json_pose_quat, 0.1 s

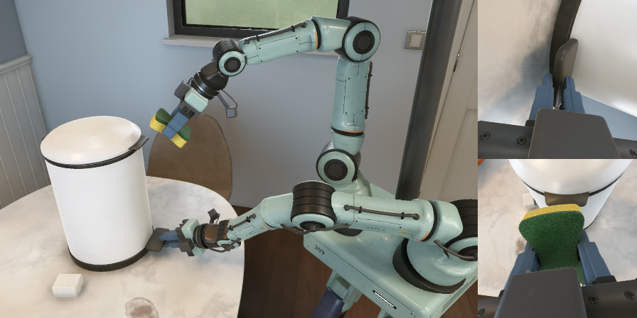R 340 -398 1163, 52 -38 -77, -58 -81 0, 49. L 367 -432 792, 46 -79 -41, 20 -36 91, 14. Camera 727 399 1570, -52 -70 -49, -80 59 1
{"right": {"position": [0.340, -0.398, 1.163], "rotation": [0.105, 0.895, -0.287, 0.325], "gripper": 0.049}, "left": {"position": [0.367, -0.432, 0.792], "rotation": [0.523, 0.811, 0.217, 0.144], "gripper": 0.014}}

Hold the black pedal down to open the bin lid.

{"right": {"position": [0.341, -0.399, 1.163], "rotation": [0.105, 0.896, -0.287, 0.324], "gripper": 0.047}, "left": {"position": [0.366, -0.429, 0.772], "rotation": [0.522, 0.814, 0.212, 0.144], "gripper": 0.011}}
